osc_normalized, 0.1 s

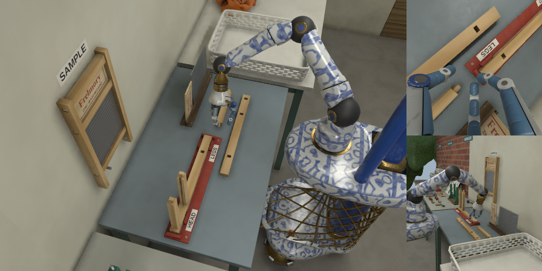R 527 13 94, -7 42 -90, 94 34 9, 32, tips 0 -47 147, 12 7 147, -10 6 147. Base. Camera 304 958 1291, 18 -57 -80, -96 -28 -1

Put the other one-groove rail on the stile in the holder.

[0.032, -0.144, -0.022, 0.080, 0.035, -0.075, 0.55, 0.000, 0.000, 0.000, 0.000, 0.000, 0.000, 0.000, 0.000, 0.000, 0.000, 0.000, 0.000]
